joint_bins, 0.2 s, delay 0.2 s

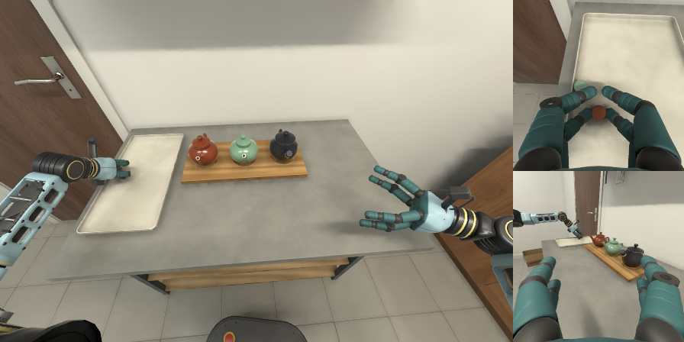R joints -23 42 24 118 127 -66 12, 407 -235 165, 39 92 -8, 92 -38 8, 112, tips 19 -66 131, 19 66 131, -19 66 131, -19 -66 131. L joints -3 57 9 97 48 -58 104, 536 519 35, 64 13 -75, 20 -98 0, 5, tips 19 12 129, 19 -10 128, -19 -16 131, -19 17 130. Torso joints 612. Base. Camera 130 8 531, 67 6 -74, 9 -100 0

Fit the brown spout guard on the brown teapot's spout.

128 128 128 128 128 128 128 255 128 128 128 128 128 128 128 128 128 128 128 128 118 133 139 146 136 128 112 11 128 128 128 128 128 128 128 128 128 128 128 128 128 128 128 128
